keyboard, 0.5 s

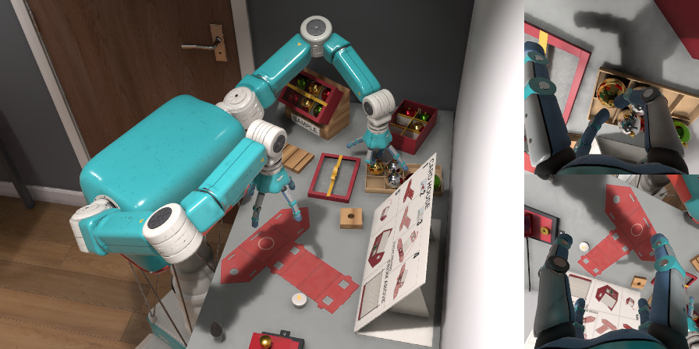R -73 1074 986, 0 100 0, 63 0 78, 126, tips 0 -73 123, 72 0 123, 0 72 123, -72 0 123. L 227 1281 1331, 1 100 0, 61 0 80, 13, tips 0 13 111, 96 0 108, 0 -13 111, -96 0 108. Base. Camera 1341, -7 70 71, 100 9 0

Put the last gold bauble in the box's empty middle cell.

L> f7 w1 x1 thumb 0 -3 0 middle 0 2 1
